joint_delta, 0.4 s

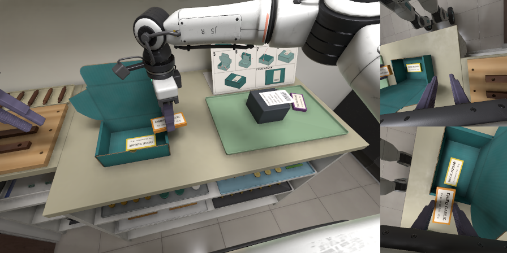R joints 100 11 -103 77 -77 82 -32, 499 -21 962, 0 0 -100, 99 11 0, 50. L joints 69 53 -46 78 90 -106 23, 515 332 1013, 0 -34 -94, -1 94 -34, 34. Torso joints 381. Base. Head -12 50. Camera 145 -16 1346, 63 -13 -77, -21 -98 0

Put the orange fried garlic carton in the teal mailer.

R461309489279512495529499 L500500500500500500500500 B500500500 E501500
